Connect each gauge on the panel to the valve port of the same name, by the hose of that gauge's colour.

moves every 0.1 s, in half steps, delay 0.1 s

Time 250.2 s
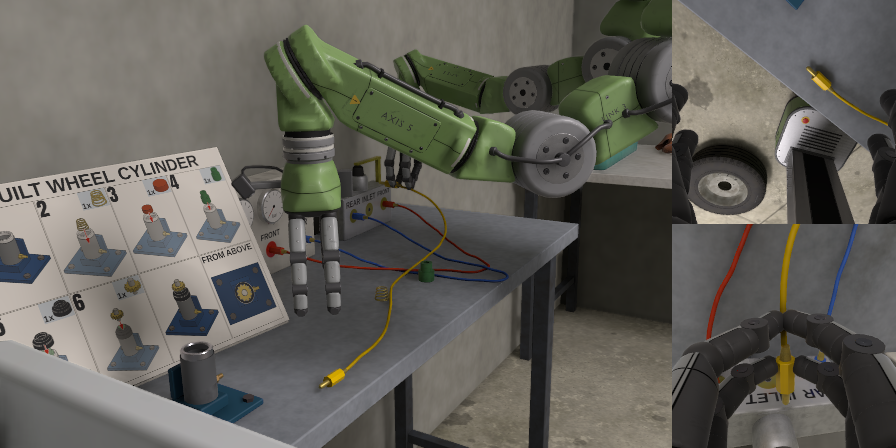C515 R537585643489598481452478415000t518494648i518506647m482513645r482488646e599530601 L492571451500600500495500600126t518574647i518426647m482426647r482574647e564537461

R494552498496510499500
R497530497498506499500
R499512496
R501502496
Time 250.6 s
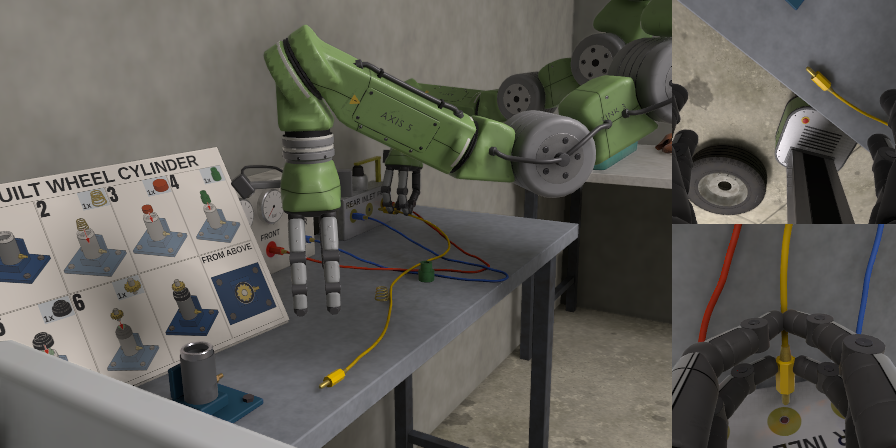C515 R535598643490597478446476419000t518494648i518506647m482513645r482488646e597533603 L492571451500600500495500600126t518574647i518426647m482426647r482574647e564537461

hold
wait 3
R501498498
hold
hold
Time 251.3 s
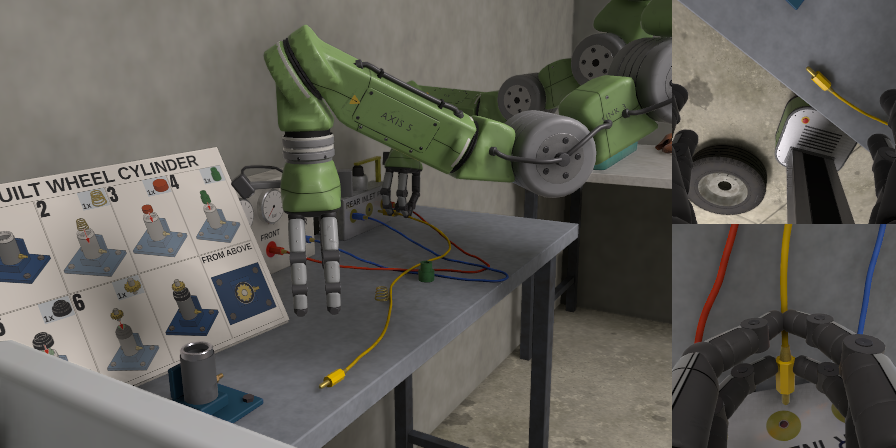C515 R535599643489597478446476419000t518494648i518506647m482513645r482488646e597533602 L492571451500600500495500600126t518574647i518426647m482426647r482574647e564537461

hold
R496496505498502499500
R491494510
R488496511498502499500
R486498510
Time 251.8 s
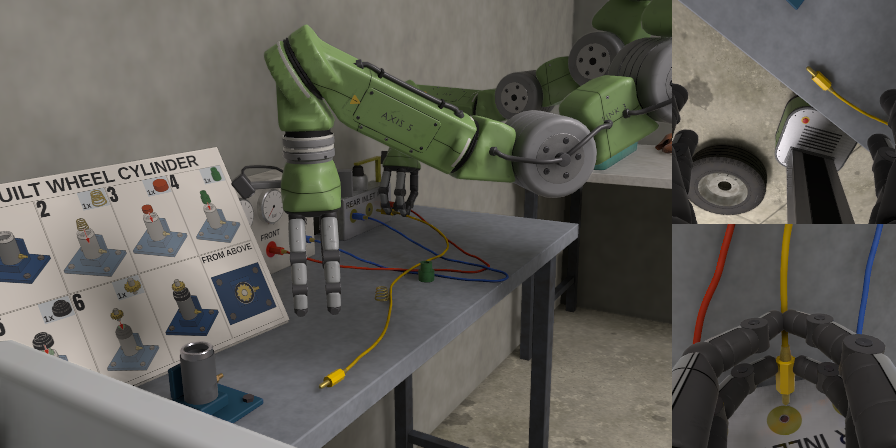C515 R534598644490597478445476420000t518494648i518506647m482513645r482488646e596532604 L492571451500600500495500600126t518574647i518426647m482426647r482574647e564537461

R486498510
R487498508
R489498509
R489496507
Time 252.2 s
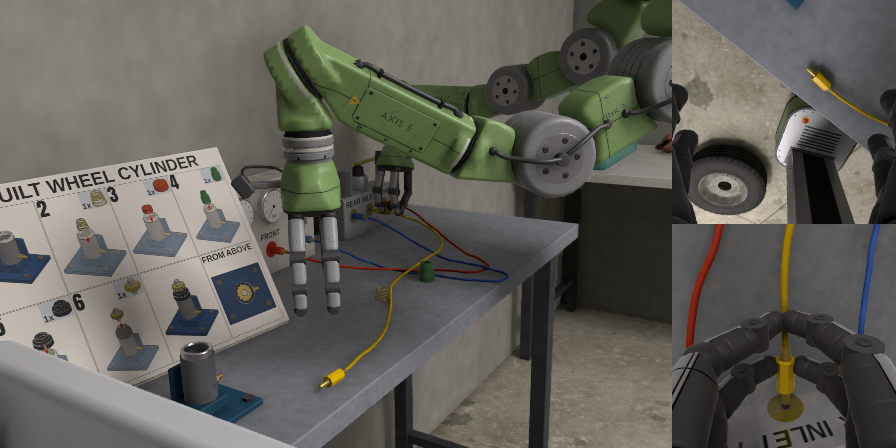C515 R531598647490597477445475421000t518494648i518505647m482513645r482488646e592529607 L492571451500600500495500600126t518574647i518426647m482426647r482574647e564537461

R489496507
R489496507
R487496508
R487496508
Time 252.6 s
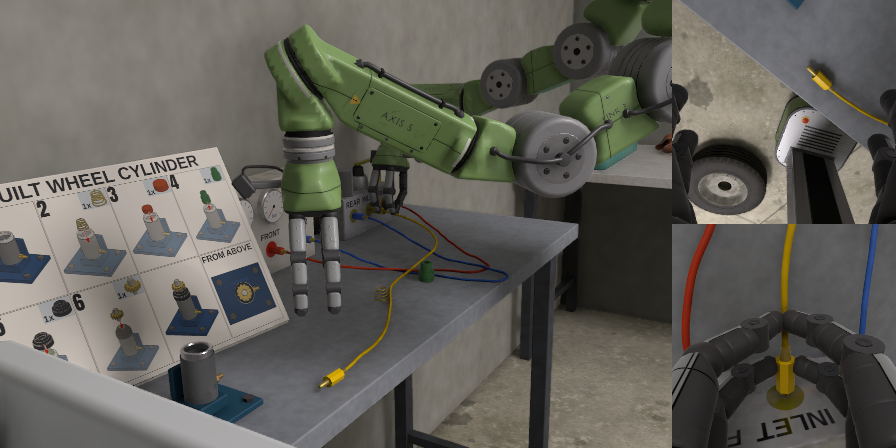C515 R528598648490597477445475421000t518494648i518505647m482513645r482488646e590526610 L492571451500600500495500600126t518574647i518426647m482426647r482574647e564537461

R484494512502500501500
R481494515
R481494515
R481492515
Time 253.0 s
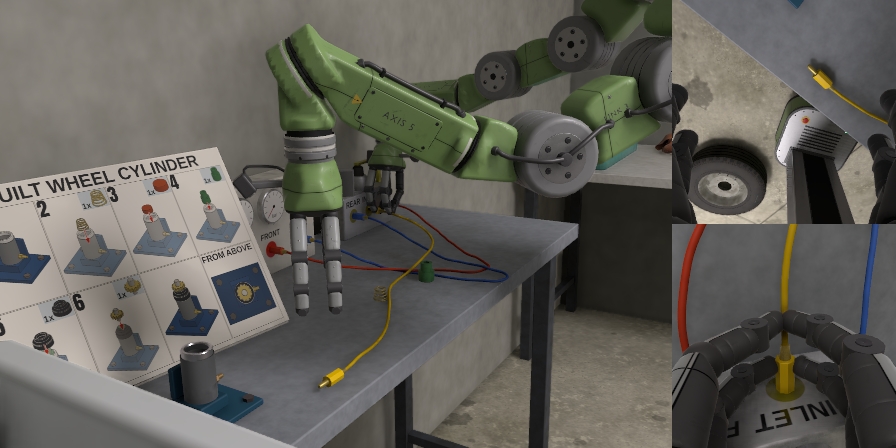C515 R526598650491597476444475421000t518494648i518505647m482513645r482488646e587522612 L493571450500600500495500600126t518574647i518426647m482426647r482574647e564537461

R481492515
Ri500464475m500468482r500533480
R489494509t500517489i500475484m500477489r500524487
R494494505t500498496i500498495m500495497r500505496
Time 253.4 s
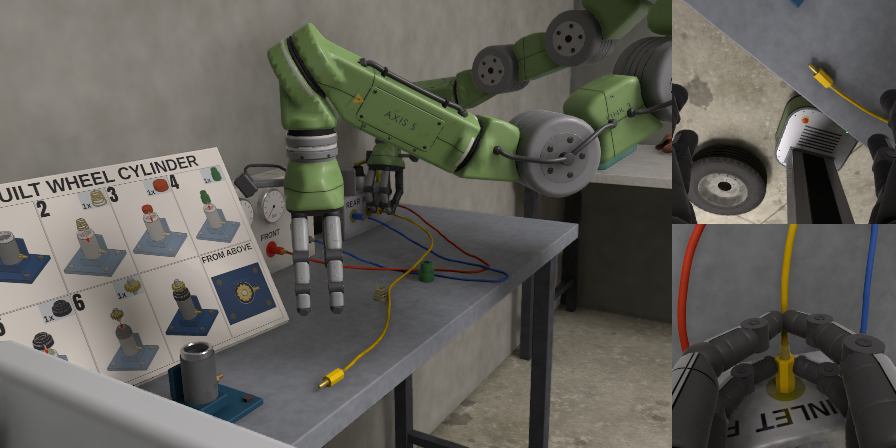C515 R526598650491597476444475421000t518494648i518505647m482513645r482488646e585520614 L493571450500600500495500600126t518574647i518426647m482426647r482574647e563537461

R497496501t500485499i500515499m500508501r500491500
R502496501t500483500i500519500m500511502r500490501
Rt500485501i500519502m500512502r500490501
Rt500494500i500509501m500506501r500494501
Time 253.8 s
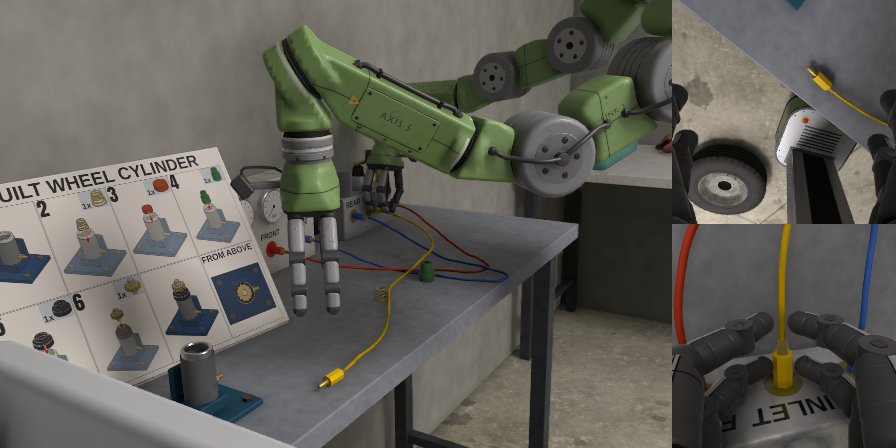C515 R525598650490597477445476420016t518482646i518515646m482518646r482482646e587523611 L492571451500600500495500600126t518574647i518426647m482426647r482574647e563537461

Rt500499500i500502500r500498500
R506496495t500501500m500499500
R503496497r500501500
R504486495
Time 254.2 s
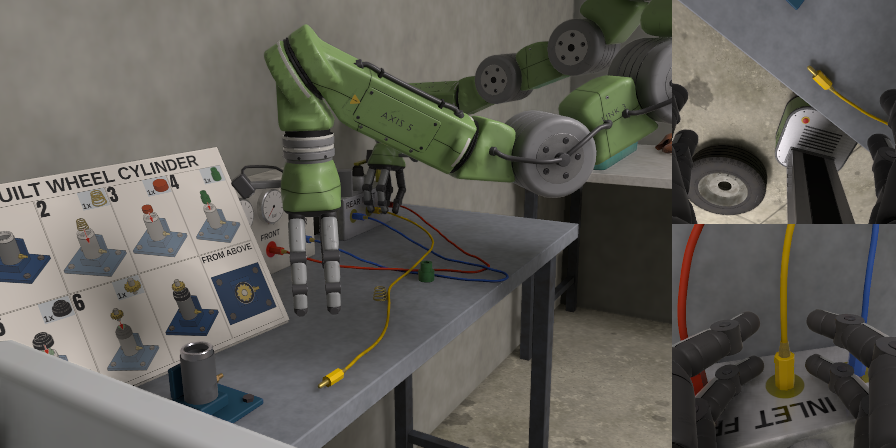C515 R526598650490597477444476420031t518476647i518524647m482524647r482476647e588524611 L492571451500600500495500600126t518574647i518426647m482426647r482574647e564537461

R506472487
R509456465500496500500
R513444439500490500500
R515444412503482499500
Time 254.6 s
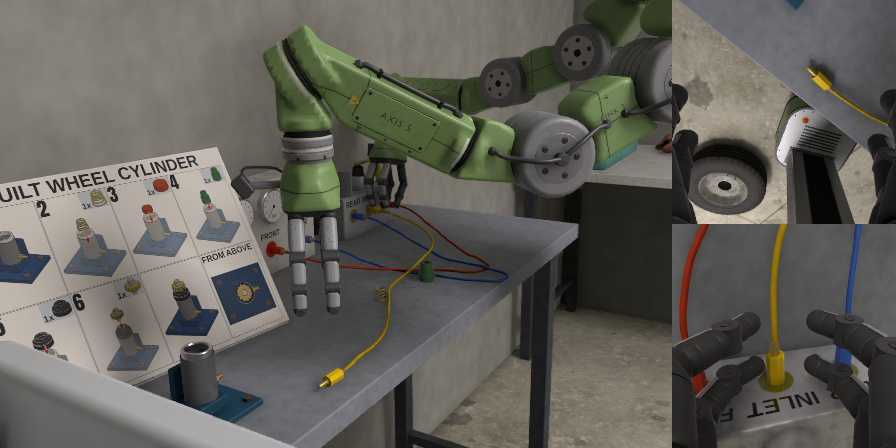C515 R527593647490597478445476420030t518477647i518523647m482523647r482477647e590526608 L492571451500600500495500600126t518574647i518426647m482426647r482574647e564537461

R515454392503476497500
R512466382503470497500
R511474380503464497500
R509482379503462497500
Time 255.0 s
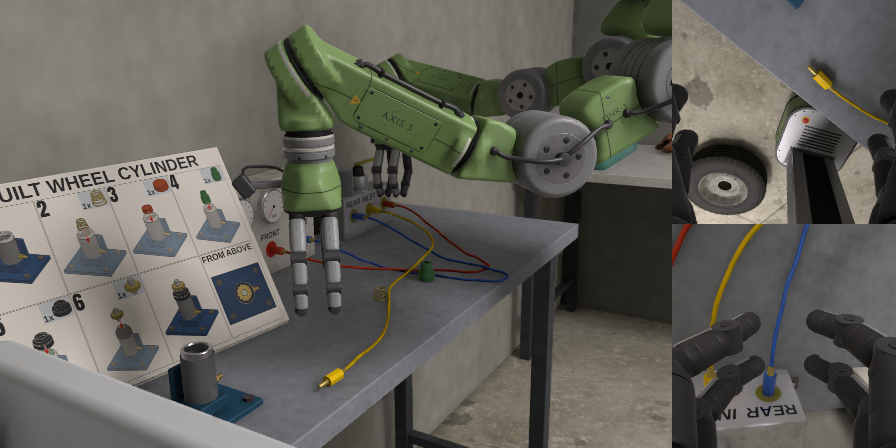C515 R530583625494598480459479411030t518477647i518523647m482523647r482477647e596531593 L492571451500600500495500600126t518574647i518426647m482426647r482574647e564537461

R507488378503462497500
R507492377505462497500
R507494377504462499500
R507496378504462499500
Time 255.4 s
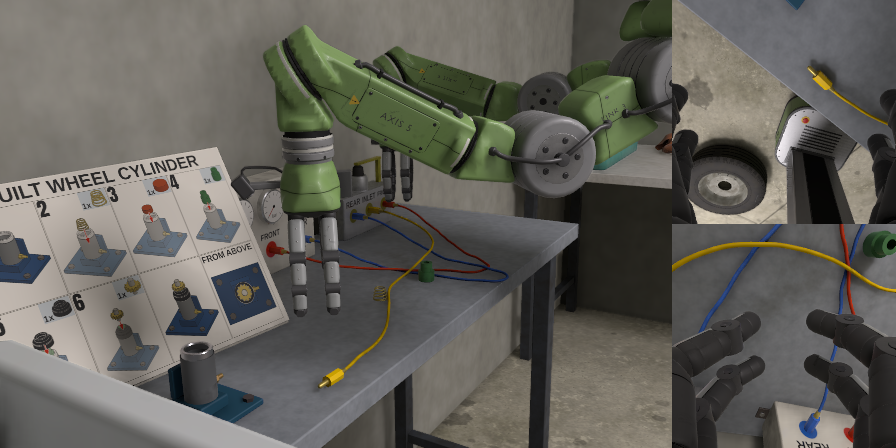C515 R531580599501599483485484402030t518477647i518523647m482523647r482477647e601532580 L492571451500600500495500600126t518574647i518426647m482426647r482574647e564537461

R507498378504464499500
R504502380504464499500
R504504380504464501500
R504504382503464503500
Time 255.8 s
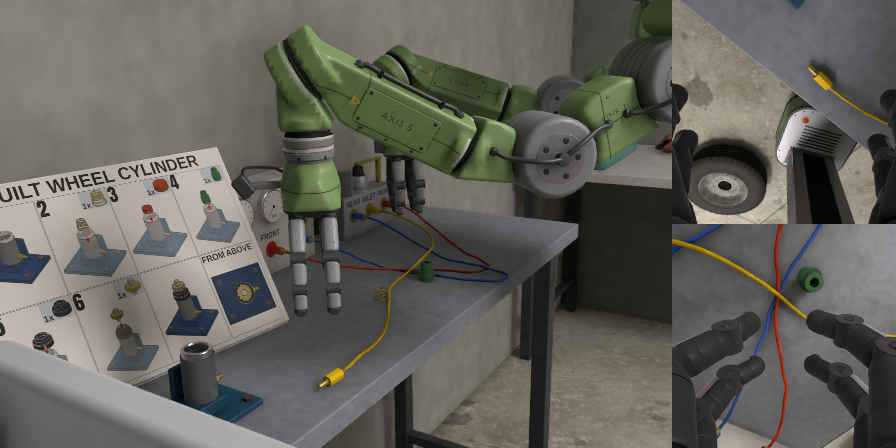C515 R532579573505599489513488401030t518477647i518523647m482523647r482477647e604533569 L492571450500600500495500600126t518574647i518426647m482426647r482574647e564537461

R506506382504464501500
R506508382504464501500
R504512380503464503500
R504516382503464505500
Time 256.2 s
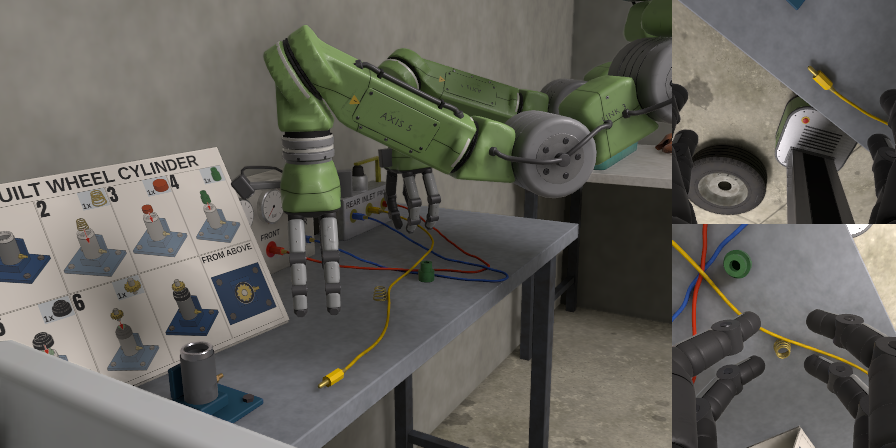C515 R533581547506600495539493408030t518477647i518523647m482523647r482477647e604534560 L492571450500600500495500600126t518574647i518426647m482426647r482574647e564537461

R505522384503464505500
R505530384501462503500
R503536390501464503500
R503540411501468504500
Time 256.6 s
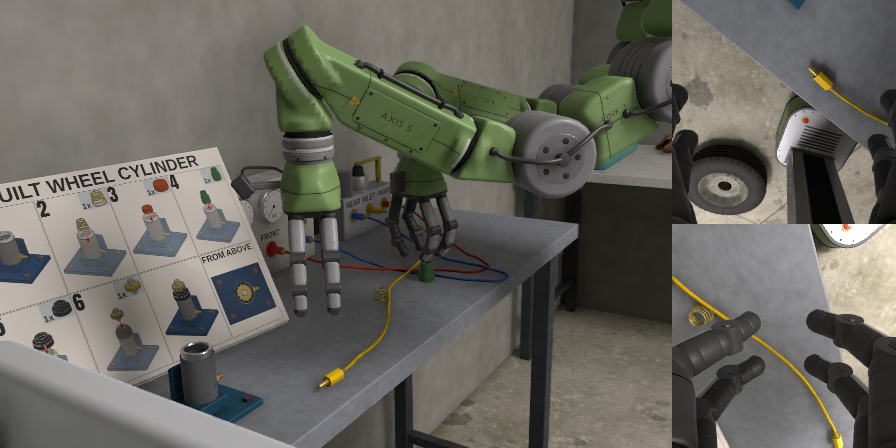C515 R533586521505600500563497423030t518477647i518523647m482523647r482477647e601536550 L492571450500600500495500600126t518574647i518426647m482426647r482574647e564537461

R501540435500474506500
R501530463499480504500
R502520482499488504500
R502510494
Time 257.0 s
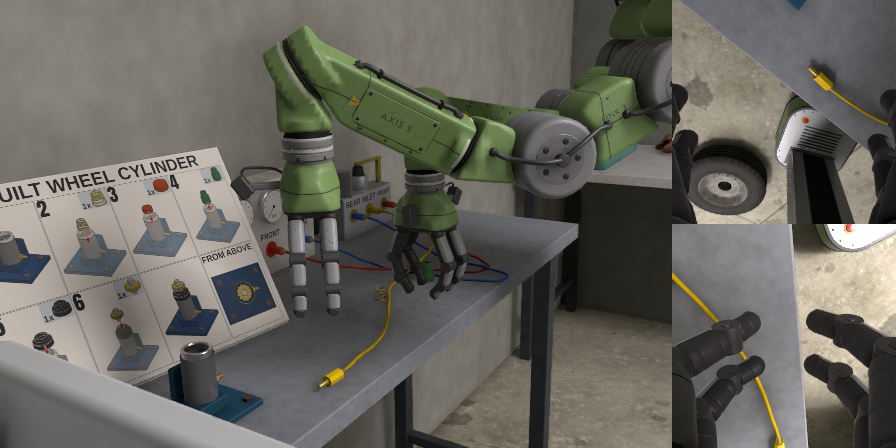C515 R533594505502600502578499437030t518477647i518523647m482523647r482477647e599537543 L492572450500600500495500600126t518574647i518426647m482426647r482574647e564537461

hold
hold
R501500503500500500500
hold
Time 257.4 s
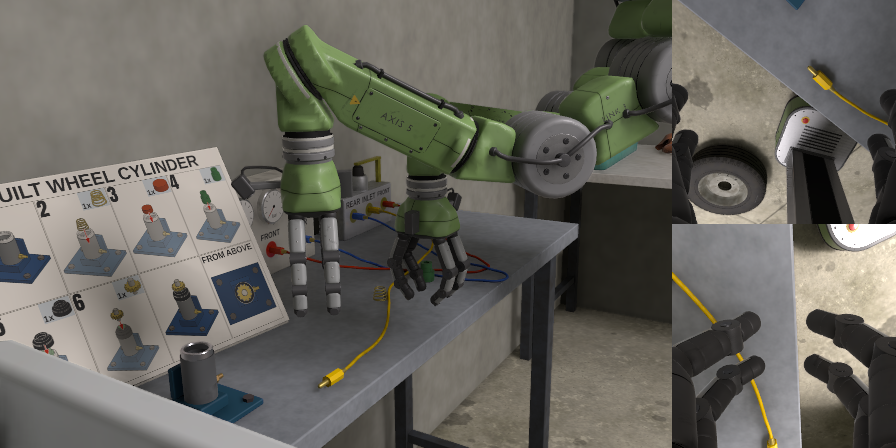C515 R533596504501600502579500439030t518477647i518523647m482523647r482477647e599538543 L492571450500600500495500600126t518574647i518426647m482426647r482574647e564537461

hold
B504506500
B511517500
B518530500
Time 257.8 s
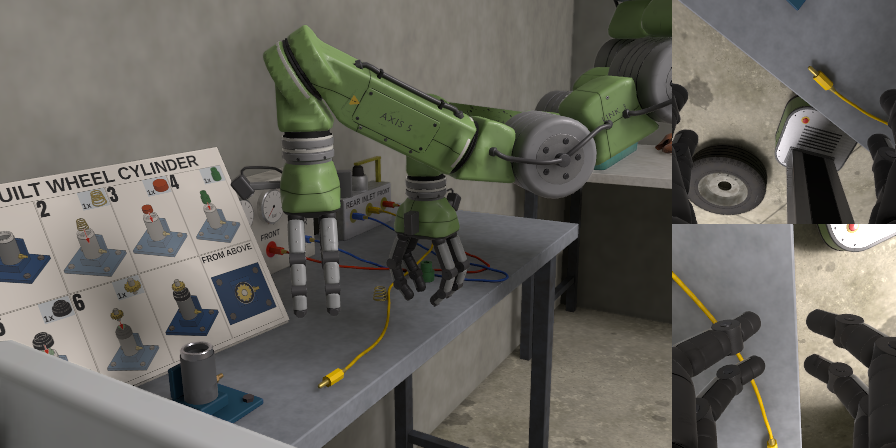C515 R533596504501600502579500439030t518477647i518523647m482523647r482477647e598538542 L492571450500600500495500600126t518574647i518426647m482426647r482574647e563537460

B523540500
B528546500
B530549501
B529549501
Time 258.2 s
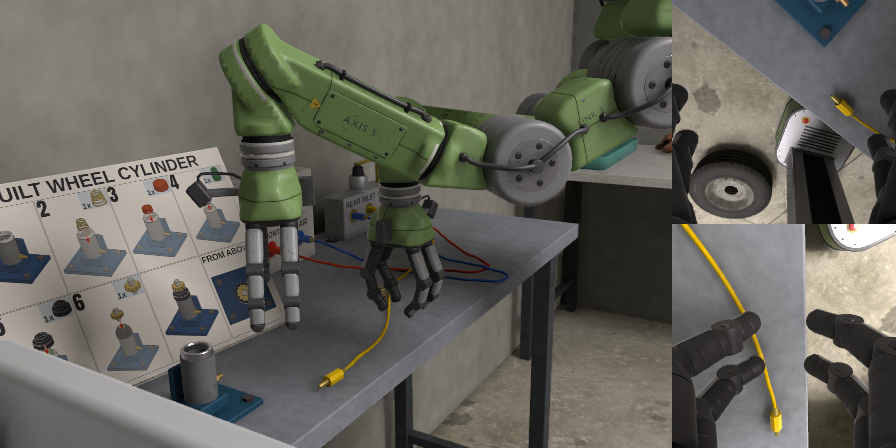C515 R520596491501600502579500439030t518477647i518523647m482523647r482477647e585538528 L479571437500600500495500600126t518574647i518426647m482426647r482574647e550537447

B526545500
B522537500
B517526501
R508496507 B509515501
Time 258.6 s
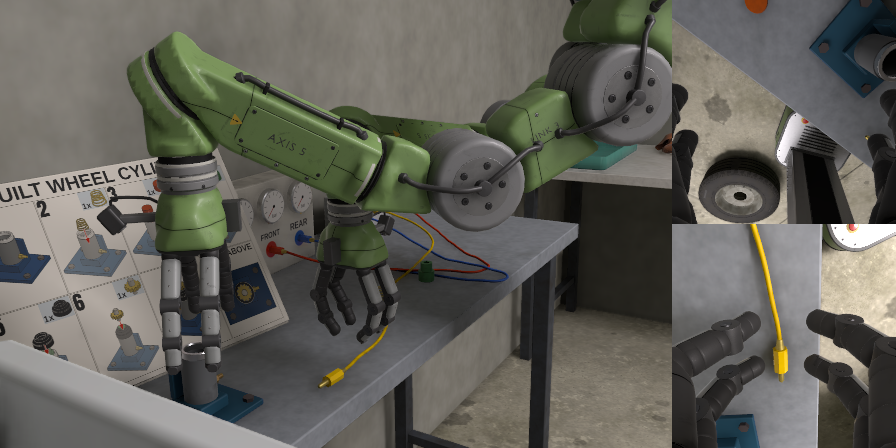C515 R503596473502600502579500439030t518477647i518523647m482523647r482477647e570538512 L462572419500600500495500600126t518574647i518426647m482426647r482574647e535537431

hold
hold
hold
hold
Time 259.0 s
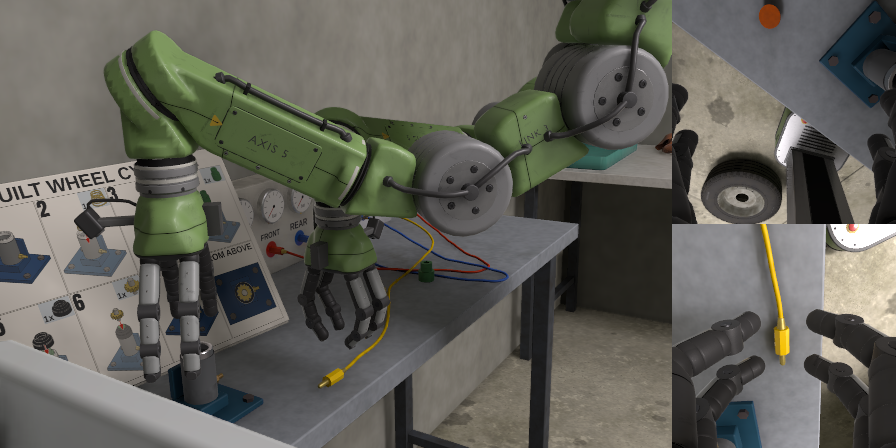C515 R501596470501600502579500439030t518477647i518523647m482523647r482477647e567538509 L460572417500600500495500600126t518574647i518426647m482426647r482574647e532537428

hold
hold
hold
hold
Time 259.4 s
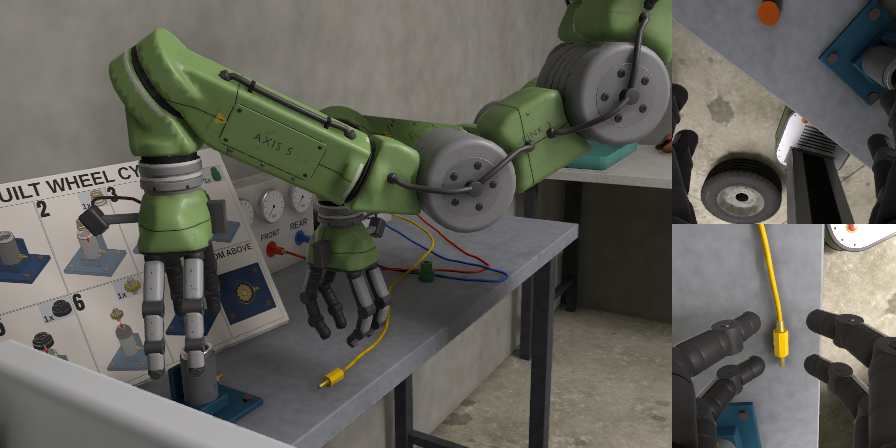C515 R501596470501600502579500439030t518477647i518523647m482523647r482477647e566538509 L460572416500600500494500600126t518574647i518426647m482426647r482574647e531537427

hold
hold
R501508504t500501500i500499500m500499500r500501500
R499522504t500505499i500493498m500492498r500508498
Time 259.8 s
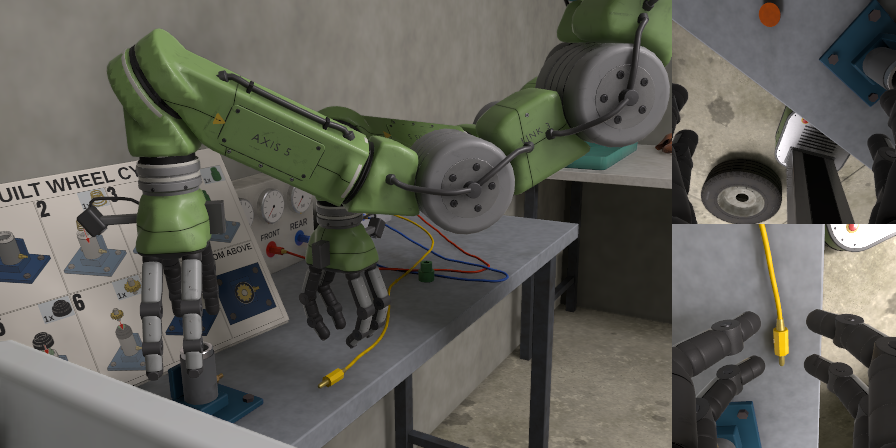C515 R501596470501600502579500439030t518477647i518523647m482523647r482477647e567538509 L460571417500600500495500600126t518574647i518426647m482426647r482574647e531537427

R499538504t500502500i500498500m500497500r500503500
R501548504t500504499i500495499m500494499r500506499
R501544504t500509497i500488496m500488496r500512496
R501534503t500503500i500497500m500498500r500502500
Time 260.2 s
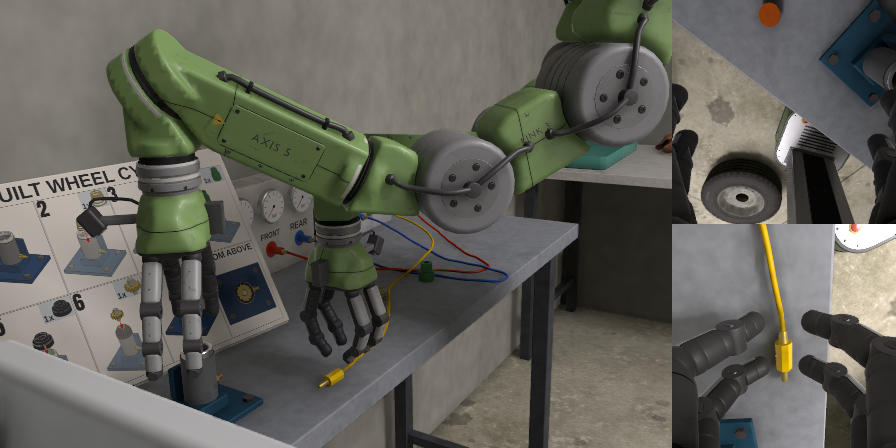C515 R500604471502600502579500439023t518480646i518520646m482518646r482482646e566540509 L460572416500600500495500600126t518574647i518426647m482426647r482574647e531537427

R504522501t500502501i500498501m500498501r500502501
R504512501t500500502i500501503m500500503r500500503
R504506501t500503501i500498501m500503501r500497501
Rt500504500i500496500
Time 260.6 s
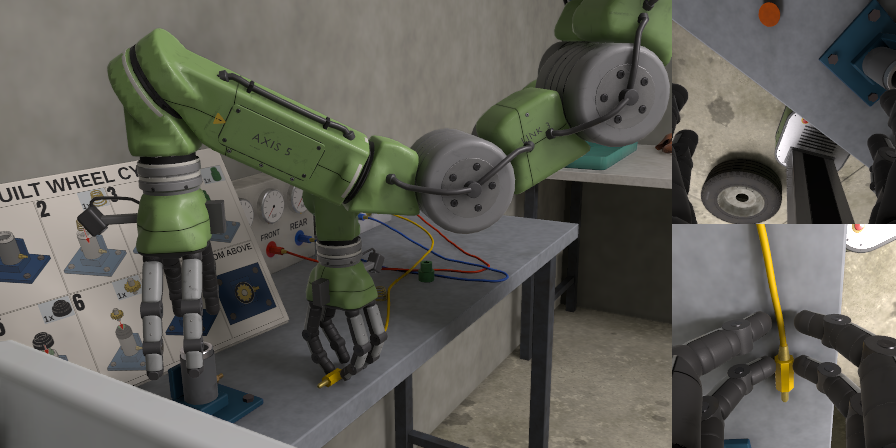C515 R500609471501600502579500439014t518485646i518515646m482514646r482485646e566541509 L460571417500600500495500600126t518574647i518426647m482426647r482574647e531537427

Rt500505500i500495500 L502498501
Rt500505500
Rt500504500i500496500
R501498503t500505500i500495500
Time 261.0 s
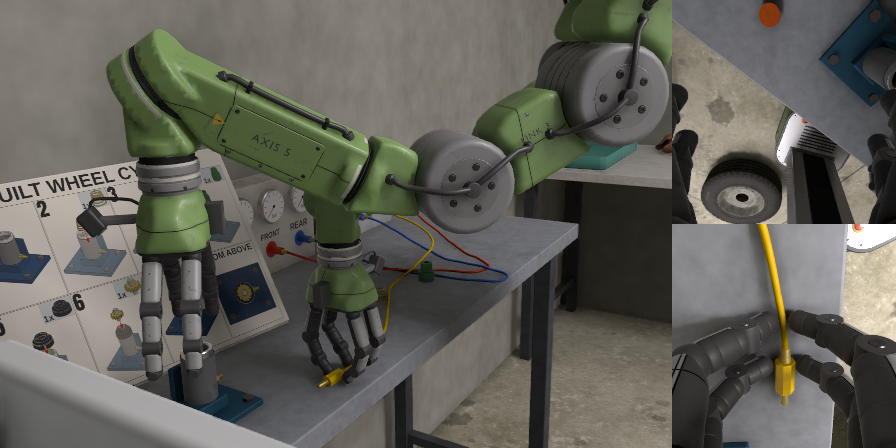C515 R500610471501600502579500439004t518490646i518510646m482516646r482484646e566542509 L460572416500600500495500600126t518574647i518426647m482426647r482574647e531537427

Rt500505500
Rt500506500i500494500
Rt500507499i500493499
Rt500509496i500488495m500491497r500509497
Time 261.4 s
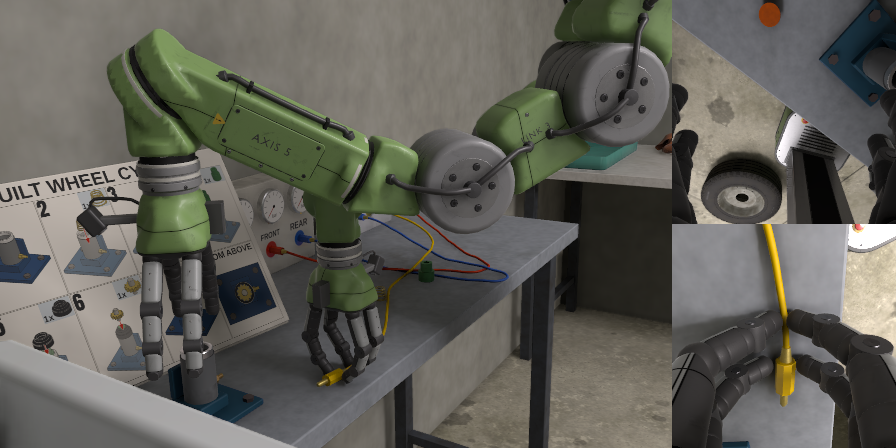C515 R500609471501600502579500439002t518492648i518510648m482517646r482483646e566541509 L460571416500600500495500600126t518574647i518426647m482426647r482574647e531537427

Rt500519490i500474486m500477490r500523490
Rt500527483i500463475m500467482r500533482
Rt500528482i500461474m500467481r500533481
Rt500528483r500532482
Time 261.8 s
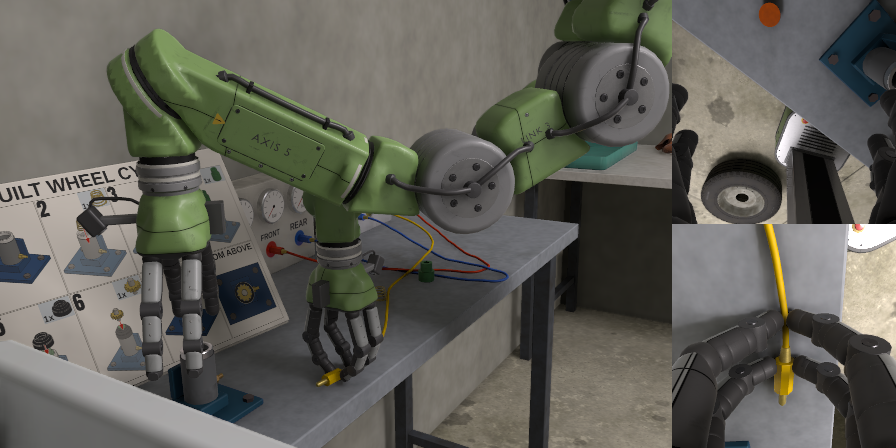C515 R500609471501600502579500439001t518493648i518510648m482513645r482487645e566541509 L460571416500600500495500600126t518574647i518426647m482426647r482574647e531537427

hold
R503502503
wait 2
R503490503
R503476503
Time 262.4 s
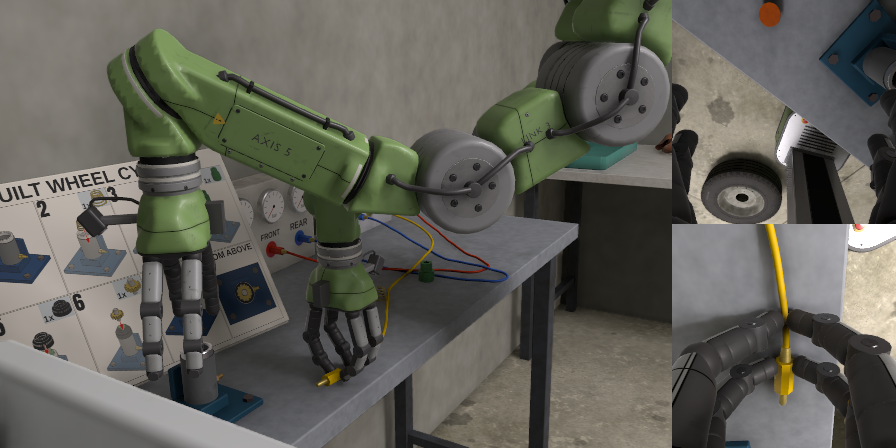C515 R500609471501600502579500439001t518493648i518510648m482513645r482488645e566542509 L460571416500600500495500600126t518574647i518426647m482426647r482574647e531537427

R505452506500506500500
R508432515500518500500
R513414538500536500500
R520408563500550500500
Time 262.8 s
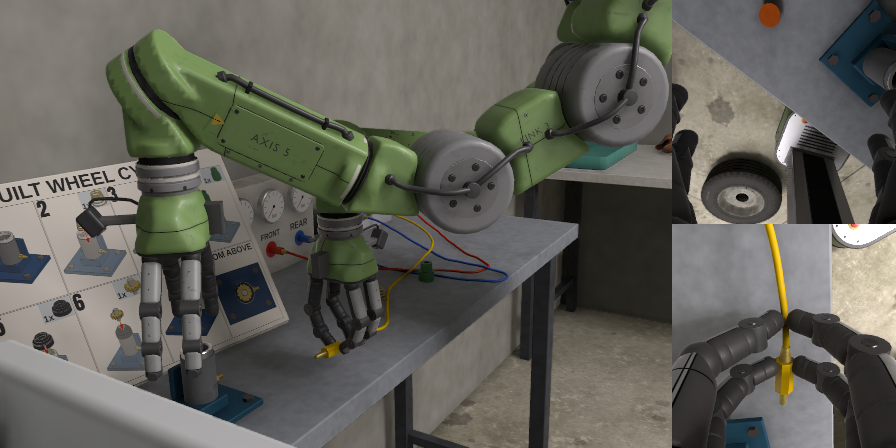C515 R501598474501600501573500432001t518493648i518510648m482513645r482488645e568540510 L460572416500600500495500600126t518574647i518426647m482426647r482574647e531537427

R524424589500558500500
R527450607501558498500
R526474617501558498500
R519488619501560498500
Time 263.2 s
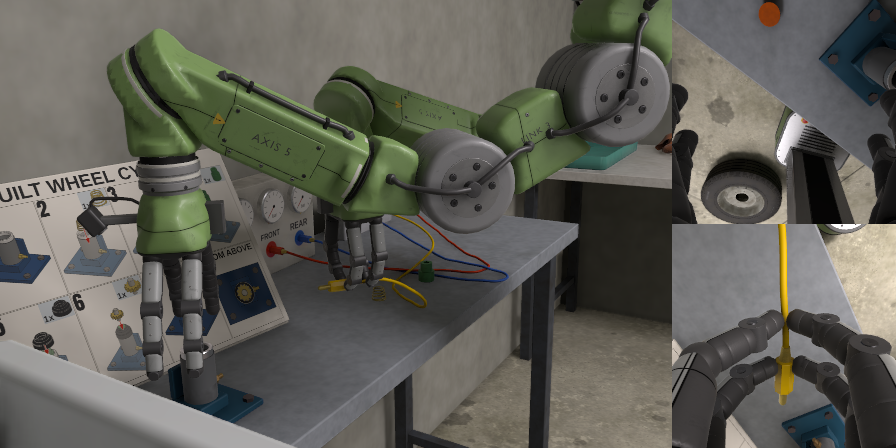C515 R506584493501600500539500408001t518493648i518510648m482513645r482488645e575539519 L460571416500600500495500600126t518574647i518426647m482426647r482574647e531537427

R507496619501560498500
R490500618501558498500
R468506616500558500500
R446510607497558501500
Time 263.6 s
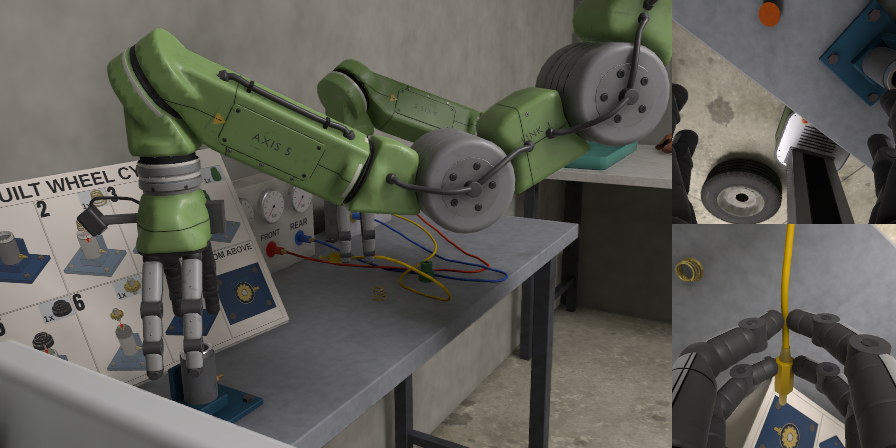C515 R506583519502600498496498400001t518493648i518510648m482513645r482488645e579541527 L460571416500600500495500600126t518574647i518426647m482426647r482574647e531537427

R424516594496558505500
R411524583496556505500
R407534576496542507500e428490530
R410542572498526508500
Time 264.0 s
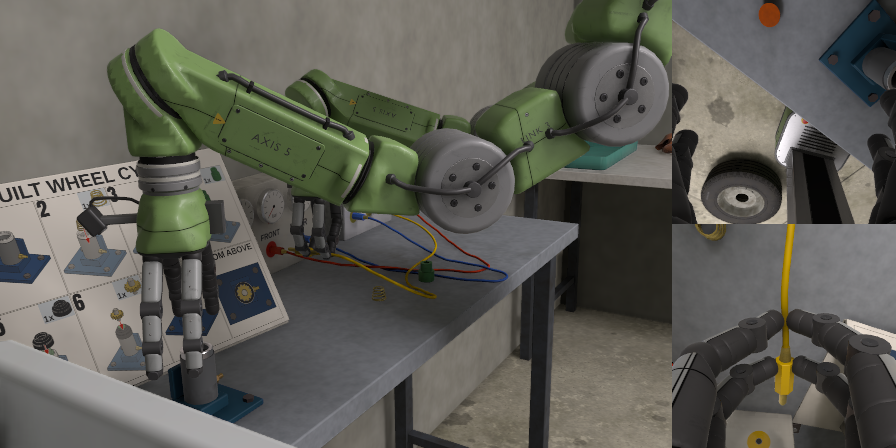C515 R488588538498600495456495410001t518493648i518510648m482513645r482488645e567542534 L460571416500600500495500600126t518574647i518426647m482426647r482574647e531537427

R429544559498514508500
R446540544497504510500
R466530529
R481518515500500506500
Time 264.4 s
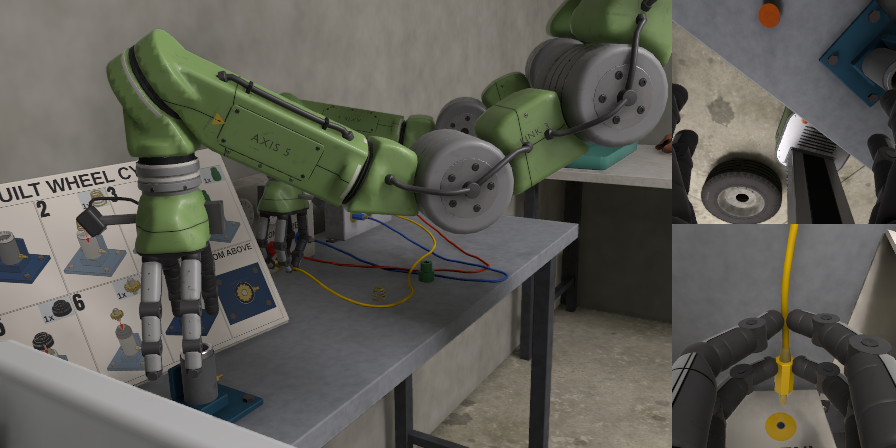C515 R473597550494600493449491414001t518493648i518510648m482513645r482488645e554539540 L460571417500600500495500600126t518574647i518426647m482426647r482574647e531537427

R494508506
R499502502
hold
hold
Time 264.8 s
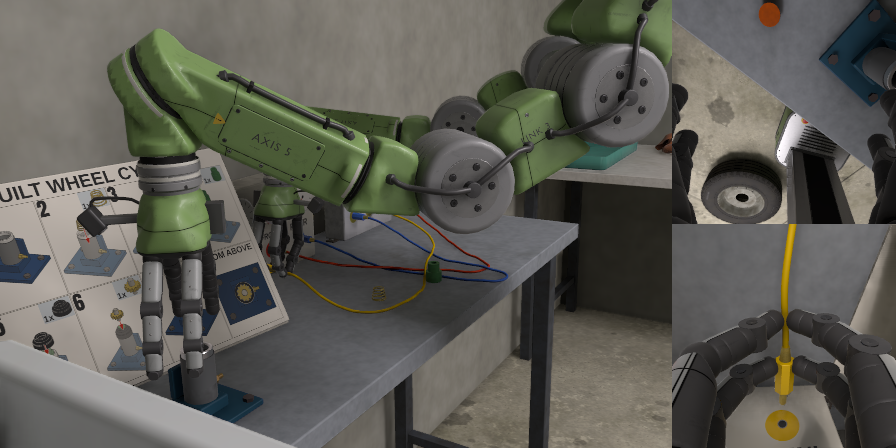C515 R471599551492599493449490414001t518493648i518510648m482513645r482488645e553538541 L460571416500600500495500600126t518574647i518426647m482426647r482574647e531537427

hold
hold
hold
hold
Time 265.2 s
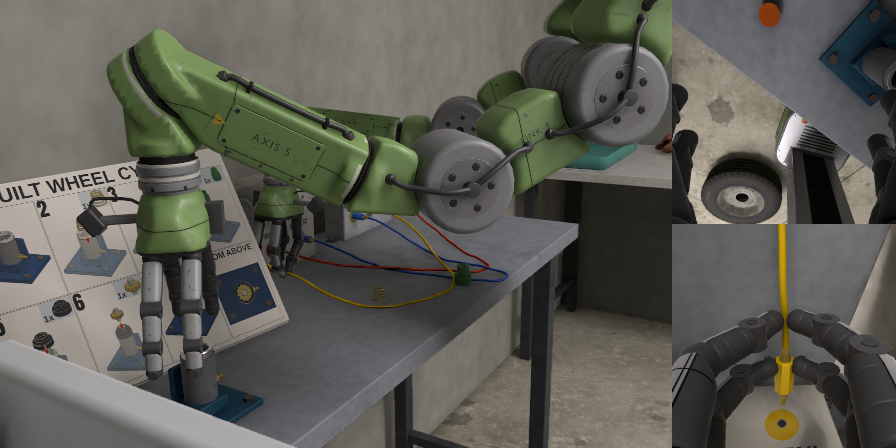C515 R471599551492599493449490414001t518493648i518510648m482513645r482488645e553538541 L460571417500600500495500600126t518574647i518426647m482426647r482574647e531537427

hold
R497498503500502500500
R489496507499504497500
R484496510
R484498512500502500500
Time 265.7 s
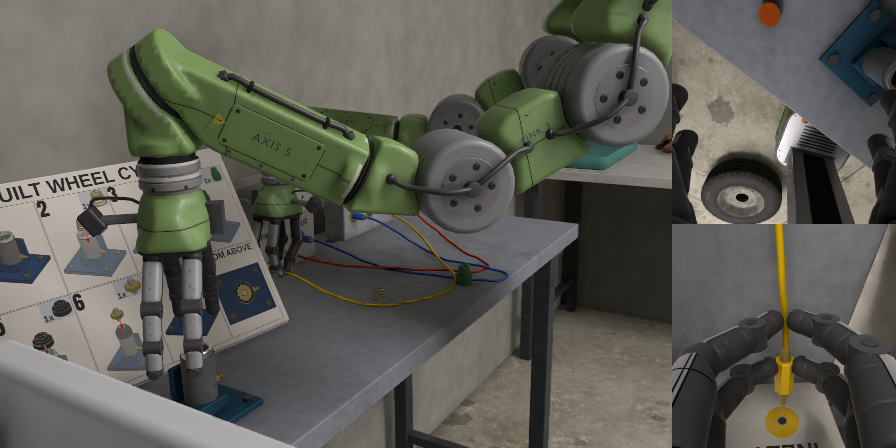C515 R470599552493599493448490415001t518493648i518510648m482513645r482488645e551537541 L460571416500600500495500600126t518574647i518426647m482426647r482574647e531537427

R483498514
R486498512
R488496511
R491498510
